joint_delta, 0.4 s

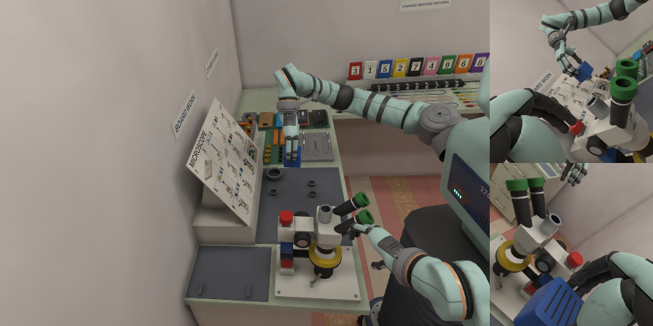R joints 82 65 -34 89 146 -110 4, 512 -203 1146, 3 -1 -100, 19 98 -1, 45, tips 13 10 105, 18 67 105, 3 67 105. L joints 51 78 -17 128 121 -55 8, 420 133 1125, 20 -42 -89, -36 81 -46, 54, tips 12 -6 105, 17 -73 105, 3 -73 105. Torso joints 224. Base. Camera 623 505 1681, 3 -79 -62, -99 5 -12

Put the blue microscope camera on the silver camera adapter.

R590427453558449554623485t501520497i500487498m500492498 L499500501500500500500501t500500500i500500500m500500500 B500500500
